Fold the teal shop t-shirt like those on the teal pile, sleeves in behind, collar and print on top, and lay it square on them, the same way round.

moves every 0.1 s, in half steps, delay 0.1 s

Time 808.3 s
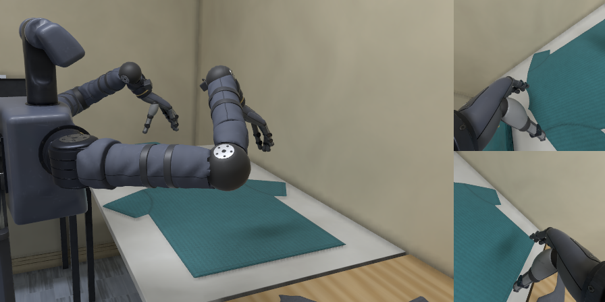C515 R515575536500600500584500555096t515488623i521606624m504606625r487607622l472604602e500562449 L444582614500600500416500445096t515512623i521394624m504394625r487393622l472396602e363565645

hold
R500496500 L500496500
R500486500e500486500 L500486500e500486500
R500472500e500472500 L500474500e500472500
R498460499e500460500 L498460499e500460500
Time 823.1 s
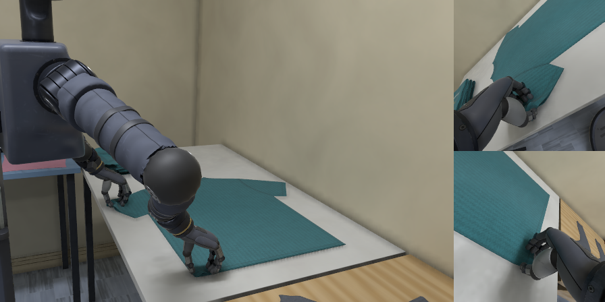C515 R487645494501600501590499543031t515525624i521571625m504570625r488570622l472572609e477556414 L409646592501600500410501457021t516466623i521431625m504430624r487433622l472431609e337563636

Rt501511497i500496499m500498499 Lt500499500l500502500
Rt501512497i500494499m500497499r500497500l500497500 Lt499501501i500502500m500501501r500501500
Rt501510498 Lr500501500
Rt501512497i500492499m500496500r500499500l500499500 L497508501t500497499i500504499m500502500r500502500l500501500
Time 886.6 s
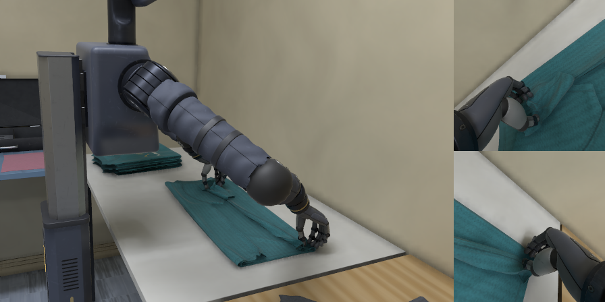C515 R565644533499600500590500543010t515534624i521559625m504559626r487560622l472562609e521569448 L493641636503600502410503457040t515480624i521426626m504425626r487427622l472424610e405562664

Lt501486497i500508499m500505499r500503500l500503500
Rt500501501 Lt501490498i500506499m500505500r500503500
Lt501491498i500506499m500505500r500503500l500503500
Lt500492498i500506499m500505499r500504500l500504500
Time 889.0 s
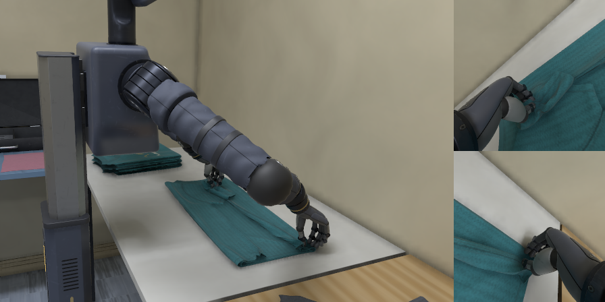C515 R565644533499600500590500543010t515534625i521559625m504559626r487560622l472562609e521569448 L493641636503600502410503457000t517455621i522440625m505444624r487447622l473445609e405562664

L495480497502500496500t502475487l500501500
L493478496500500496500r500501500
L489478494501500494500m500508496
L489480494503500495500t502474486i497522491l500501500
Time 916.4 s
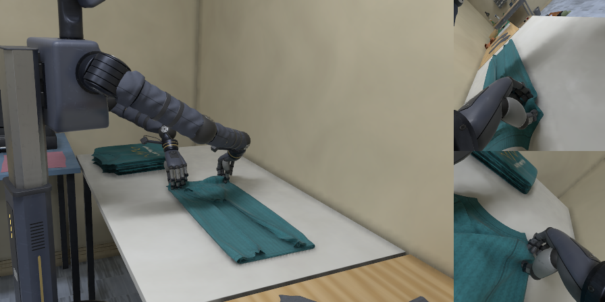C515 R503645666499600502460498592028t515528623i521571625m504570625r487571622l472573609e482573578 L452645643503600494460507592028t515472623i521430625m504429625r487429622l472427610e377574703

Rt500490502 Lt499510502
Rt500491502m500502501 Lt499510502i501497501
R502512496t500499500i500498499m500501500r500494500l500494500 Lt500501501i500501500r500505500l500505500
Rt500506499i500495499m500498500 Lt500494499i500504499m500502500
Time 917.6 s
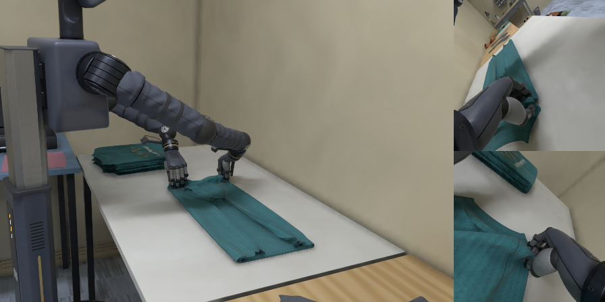C515 R503645666499600502460498592010t516539621i521561624m504567624r487563622l472565609e482573578 L452646643503600494461507592008t516459620i521437624m504435624r487436622l472434610e377575703

R501510498t500507498m500496500r500498500 Lt501496499i500506499r500503499l500502500
Rt500504499i500496499r500498500l500498500 Lt501498500i500505499m500502500l500502500
Rt500507498i500494499m500496500 Lt501495499i500507499m500502500r500503500
Rr500498500 Lm500502500
R501512498t501515494i500490497m501494499l500499500 Lt502488495i500511497m500505499l500501500
Rm501493499r500498499l500498500 Lr500503499l500502500
R501510498t502520491i500487495m501492498 Lt502482492i499514495m500506498
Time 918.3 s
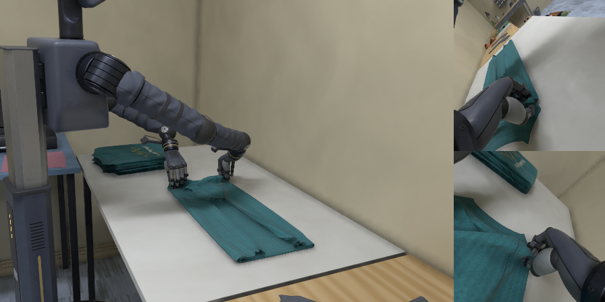C515 R503645666499600503460497592007t516540621i521560624m504564624r487560622l472562609e482573578 L452645643503600494461507592006t516459621i521438625m504438624r487439622l472438609e377575703

Rt502520491m500492498r500498500 Lm500506498
Rt502522489i499485494m500492497l500499500 Lt503479490i499516494m500507497
Rt502523489i498484494m500491497l500499500 Lt503478489i500517494r500503500l500501500
Rr500499500l500498500 Li500518494m501507497
Rt502523489i499483494r500499500 Lt504478489
Rt503524488i500482493m501491497r500498500 Lt503477489m501508498r501503499
Rl501499500 Ll501501500
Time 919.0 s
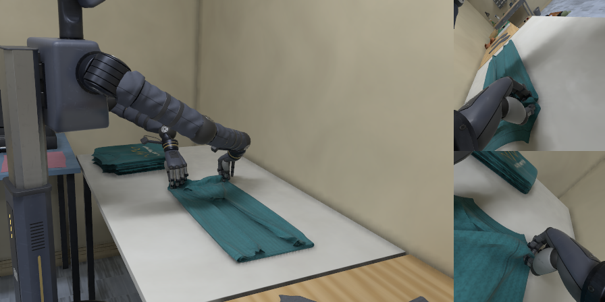C515 R503645666499600503460497592004t516542621i520560625m504561624r487557622l472558609e482573578 L452645643503600494461507592004t516458621i521438625m504439624r487440622l472440609e377575703

Li499519493m500508497
Ri499481493m500491497l500499500 L497510505t503476488m500509496r500504499l500502500
Rr500499500
Rt502525488
Rm500490497l500499500 Li499520493m500509497
Rt502525487r500499500
Rt502525487i497480492l500498500
Rt502526487m501490496r500499500 Lt504475487i499520492m501509496r501504499l500501500
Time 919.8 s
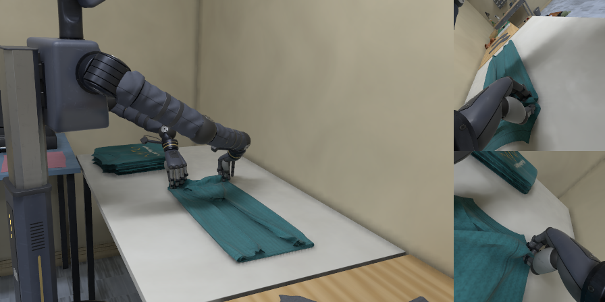C515 R503645666499600503460497592002t517543622i522560626m503560625r487554622l472556609e482573578 L452645643503600494461507592004t516458621i520439625m504440625r487442622l472443609e377574703

hold
Rm501490496r500499500
Lr500503499
Ri501479491m501489496
R503508499 L499508506
R502500501t504526486i502479492 L500500509
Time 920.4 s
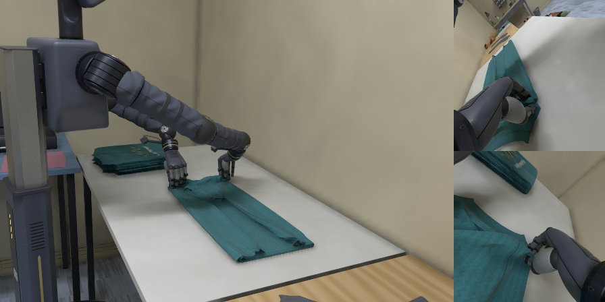C515 R503645666499600503460497592002t516543622i518560625m503560625r487553622l472555609e482573578 L452645643503600494461507592004t516458621i519439625m505440625r487443622l472444609e377574703

R501490503r500499500 L499490511503498504500
R499480506l500499500 L496482512
R496472507t503527486i500478491m501490496 L494474511502500501500
R495468509 L494470511502500501500
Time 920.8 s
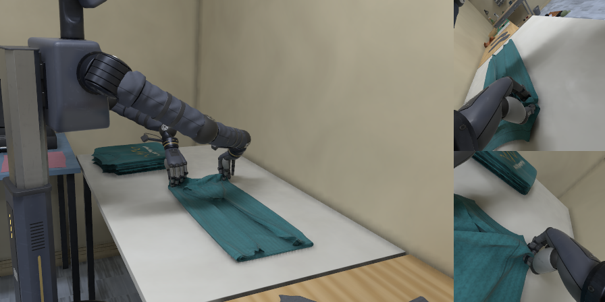C515 R503643667499600502460498592001t517543622i520560626m503558625r487552622l472555609e483572577 L451643644502600495460505591003t516458621i519439625m505441624r487443622l472444609e376573705

R495466509r500499500 L496468512
R496464512 L496468512502500501500
R496464512502500501500 L494466512504500502500
R495462513 L494462515
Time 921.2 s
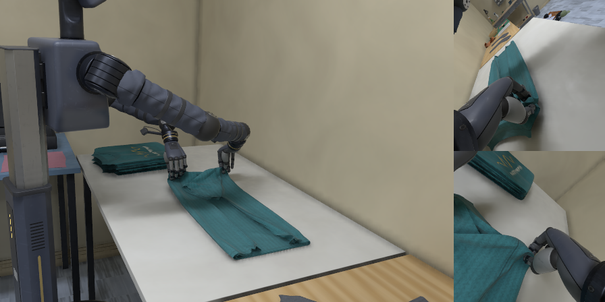C515 R502636668499600502460498592001t516543622i516559626m504558625r487552622l472554609e485570577 L450637647501600496460504592003t516458621i519439625m505441624r487443622l472444609e375569707

R493460514 L492460516
R492458516 L492458516502500501500
R492458516502500501500 L493458519e492472516
R493456519 L492456516502500501500e492470516
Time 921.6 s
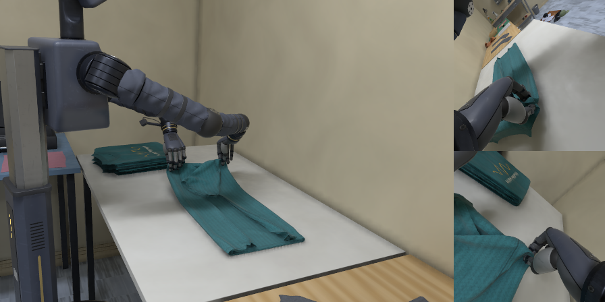C515 R501627671499600503460497592001t516543622i516559626m504558625r487551622l472554609e486567577 L449628650501600498460502592003t516458621i519439625m505441624r487443622l472444609e373565710

R493456519502502501500t503527486 L491456518e490472515
R492454520502500501500 L493454519502500501500
R490454520502500501500l501499500e508474511 L490452520
R489452521502500501500 L490450520502500501500
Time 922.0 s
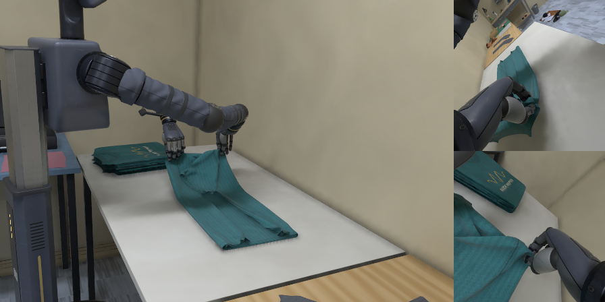C515 R499618676498600504460495592001t516543622i516559626m504558625r487551622l472554609e487563578 L447619654500600499460501592003t516458621i519439625m505441624r487443622l472444609e371559714

R491458518502500501500 L491458518
R494476511502500501500 L494476511
hold
hold
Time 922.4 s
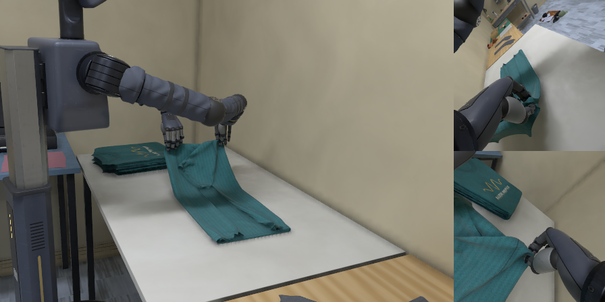C515 R497610679497600505460494592001t516543622i516560626m503558625r487551622l473553609e488559580 L445610658500600500460500592003t516458621i519439625m505441624r487443622l472444609e368554716

hold
hold
hold
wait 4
R495472509503500499500 L497474505
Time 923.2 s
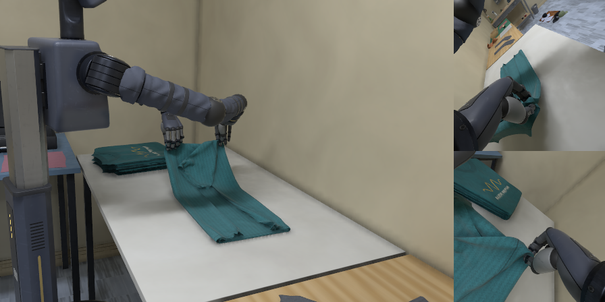C515 R497610679497600505460494592001t516543622i516560626m503558625r487551622l473553609e488559580 L445610658500600500460500592003t516458621i519439625m505441624r487443622l472444609e368554716

R491448518504500500500 L494448511
R489438521504500500500 L492440516502500501500
R490446520 L490448520
R493450519502500501500 L490450520502498501500
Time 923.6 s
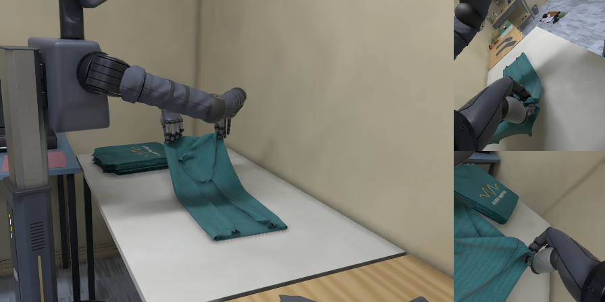C515 R496602682497600508460492591001t516543622i516560626m503558625r487551622l473553609e489556581 L444602660500600500460500592003t516458621i519439625m505441624r487443622l472444609e367551717

R493452519504500502500 L492450520504498502500e488468510
R491452518 L493450519504500502500e491466509
R491452518502500501500m501490495 L491452518
R493454519502500501500 L492454516502500501500
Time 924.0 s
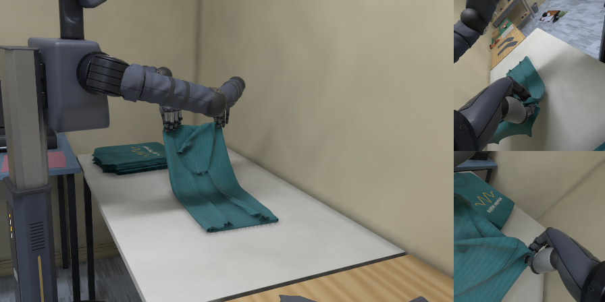C515 R494591686496599509460490591001t516543622i516560626m503558625r487551622l473553609e489551585 L443592664499600502460498591003t516458621i519439625m505441624r487443622l472444609e365545719

R493454519502500501500 L492454516502500501500
R492456516502500501500e499474515 L492456516504500502500
R493458514504500502500e501472512 L492458516
R494460515e497474514 L492458516502500501500
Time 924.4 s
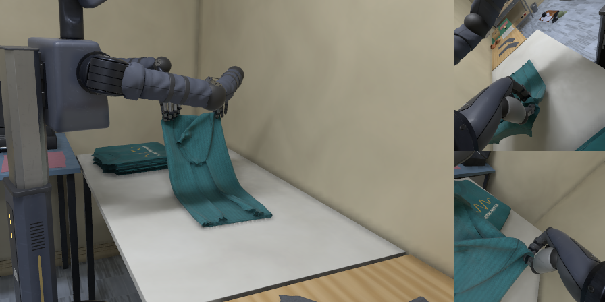C515 R492582690495599510460489591001t516543622i516560626m504558625r487551622l473553609e488546588 L441582668498600504460496591003t516458621i519439625m505441624r487443622l472444609e363540720

R494460515e494478515 L494460515502500501500
R493462514503500499500 L495462513502500501500
R494464512 L493464514504500502500
R494468511502500501500 L494466512
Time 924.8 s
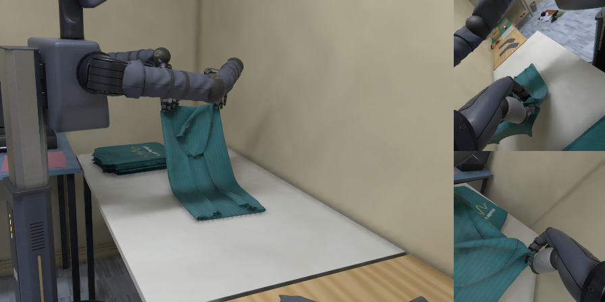C515 R491573693495599512460487591001t516543622i516560626m504558625r487551622l473553609e488541591 L439574671498600505460494591003t516458621i519439625m505441624r487443622l472444609e362536721

R494468511 L494468511
R494470511502500501500 L494470511502500501500
R494472511 L494474511
R497476510502500501500 L495476509502500501500
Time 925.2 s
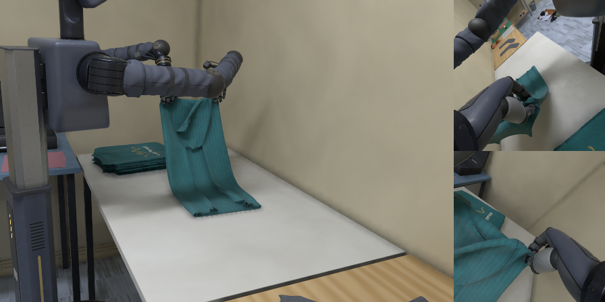C515 R490567696494599513460485591001t516543622i516560626m504558625r487551622l473553609e486538594 L438567674497600507460493591003t516458622i519439625m505441624r487443622l472444609e361533721

R496480507 L496478507
R498488504 L498486504
hold
hold
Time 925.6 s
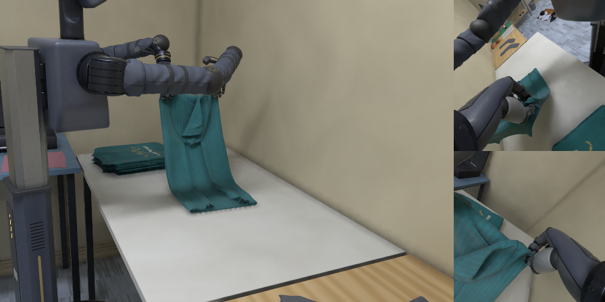C515 R489563697494599514460485591001t516543622i516560626m504558625r487551622l473553609e485536595 L437562675497600507460492591003t516458622i519439625m505441624r487443622l472444609e361531721

hold
hold
hold
hold
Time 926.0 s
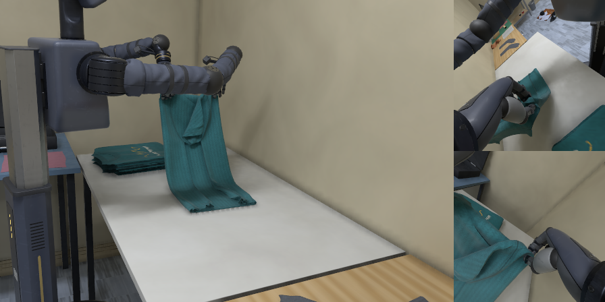C515 R489562697494599514460485591001t516543622i516560626m504558625r487551622l473553609e485536595 L438562675497600507460492591003t516458622i519439625m505441624r487443622l472444609e361531721

hold
hold
hold
hold
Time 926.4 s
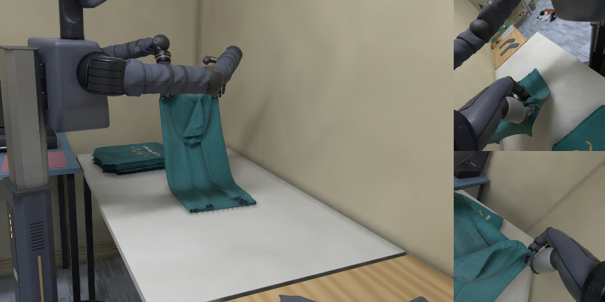C515 R489562697494599514460485591001t516543622i516560626m504558625r487551622l473553609e485536595 L438562675497600507460492591003t516458622i519439625m505441624r487443622l472444609e361531721

hold
R502506496502500501500 L502506496502500501500
R504514493504500502500 L505514491
R506518488504502502500 L505520487504500502500e507500499
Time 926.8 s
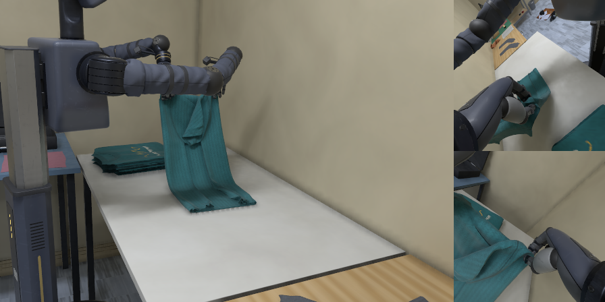C515 R489563697494599515460484590001t516543622i516560626m504558625r487551622l473553609e486536595 L438563675496600508460491591003t516458622i519439625m505441624r487443622l472444609e361531721

R505520487504502502500 L505520487e507498499
R505520487504500502500 L505520487504500500500
R505522487504500502500 L505520487504500502500
R507522486504500502500 L506522485504500502500
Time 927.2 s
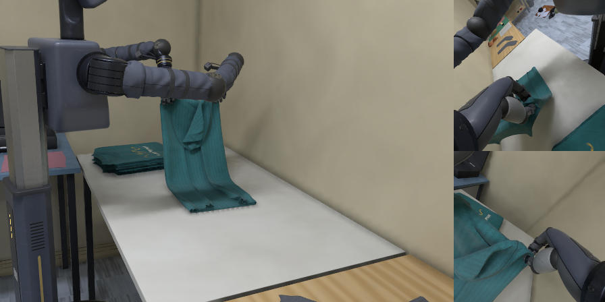C515 R491568694492598517461481590001t516543622i516560626m504558625r487551622l473553609e488541591 L439568672496599510460489591003t516458622i519439625m505441624r487443622l472444609e363532720

R508524484504500502500 L508526484504500502500
R509526482506500501500 L509526482504500502500
R508526480 L508526480506500501500m500508497
R508528480504500502500 L508526480
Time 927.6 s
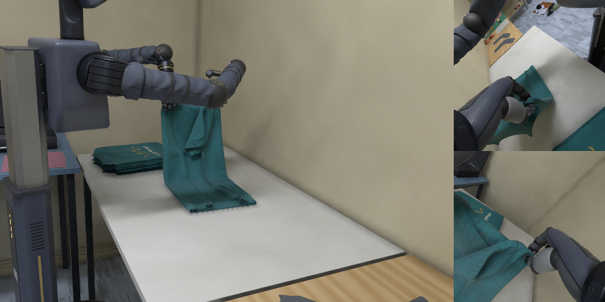C515 R492573691491597521462477590001t516543622i516560626m504558625r487551622l473553609e489546586 L441573669494599513461486591003t516458622i519439625m505441624r487443622l472444609e366533720

R508526480505500503500 L509528478504500502500t504474487
R509528478e508518472 L509528478504498502500
R513530475504500502500e507518470 L510528476505500503500i501520493
R511528474505500503500e506522471 L511528474i501521492m500509496r500503500
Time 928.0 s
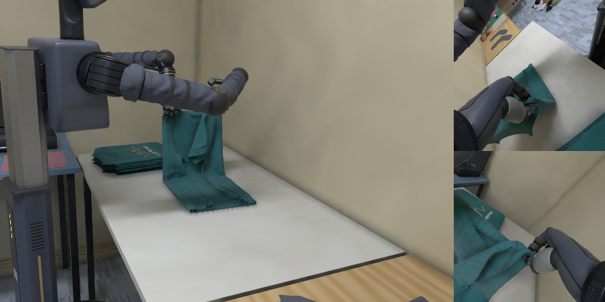C515 R494579687490597524462474589001t516543622i516560626m504558625r487551622l473553609e491551581 L443579665493598516460482590003t516458622i519439625m504441625r487443622l472444609e371535718

R512530472e503524468 L512528472504500500500t504473486l500501500
R513528471504500502500e503522468 L513530471504498500500
R513530471504500502500 L511530470505500503500
R515530467505500503500 L512530468
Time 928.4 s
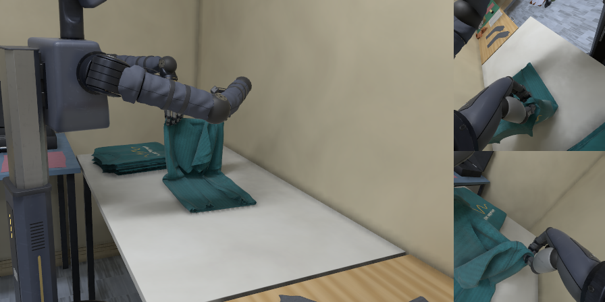C515 R497585681489596527462471588001t516543622i516560626m504558625r487551622l473553609e492555574 L445586659491598520461479589003t516458622i519440626m504442625r487444623l472444609e376537716

R513530466 L514528464504500502500
R517530464504500502500 L517528464504500500500
R516528465505500503500 L517528464504500500500
R517530464 L514530464504500502500e538502479
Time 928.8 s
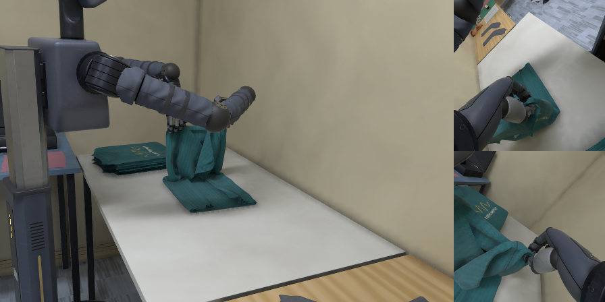C515 R500592674487595530463468587001t516543622i516560626m504558625r487551622l473553609e492560567 L448592652490597522461475589003t516458622i519440626m504442625r487444623l472445609e384539713

R515530463504500502500 L515530463504500502500i501521492e539502477
R516530461504500500500 L516530461504500500500e538512475
R516530461504500500500 L516530461504500500500e536516474
R518530462504500502500 L515530463504500502500r501503499l501501500e537512472
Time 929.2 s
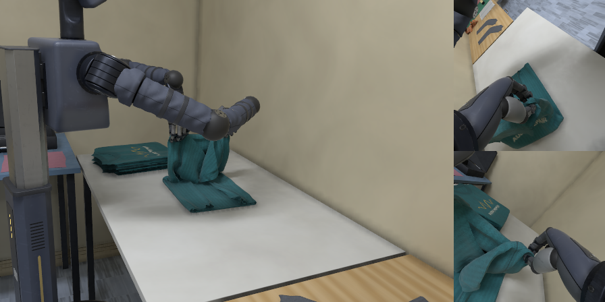C515 R503598666486594533463465586001t516543622i516560626m504558625r487551622l473553609e491565559 L452598644489596525462472588003t517459622i522440626m504442625r487444623l472445609e392541708

R518530462504500502500 L515530463504500502500m501509496
R517530464504500502500 L517530464504500500500t502471485
R514532464504500502500 L515530463504500500500
R514532464504500502500 L514532464504500502500
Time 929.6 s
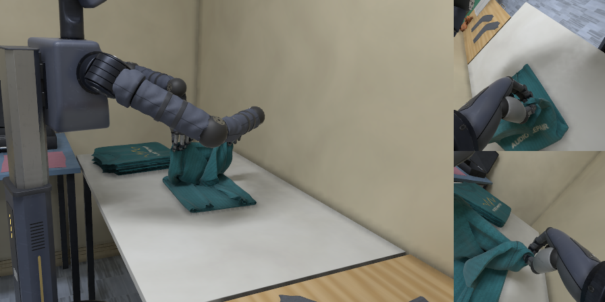C515 R507605658485592535463462585001t516543622i516560626m504558625r487551622l473553609e490569553 L455605636488595528462469587003t517459622i523440626m504442625r488445623l473445609e399544702

R516532465504500502500 L514532464504500502500
R516532465504500502500 L516530465
R513532466504500502500 L515530467504500502500
R514530469504500502500e494508481 L514532469
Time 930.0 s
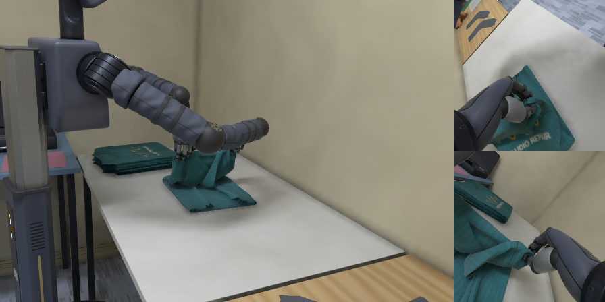C515 R510612651484591538464459584001t516543622i516560626m504558625r487551622l473553609e488572548 L459612629487594530463467587003t517459623i523440626m504442625r488445623l473446609e406547696

R514532469 L512530468504500500500
R514532469502500501500 L512530468
R512530468504500502500 L512530468502500501500
R513528471 L513530471502500501500
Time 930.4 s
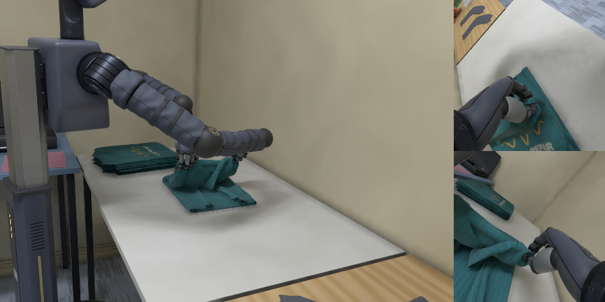C515 R513618644483590540464457583001t516543622i516560626m504558625r487551622l473553609e487575545 L461618622486593533463464586003t517459623i523440626m504442625r488445623l473446609e411551688

R513528471502500501500 L513528471504500502500
R512528472502500501500i504477491 L512528472
R512528472504500502500 L511526474503500499500e508534468
R510526476t503527486 L511526474503500499500r500503499e501546467
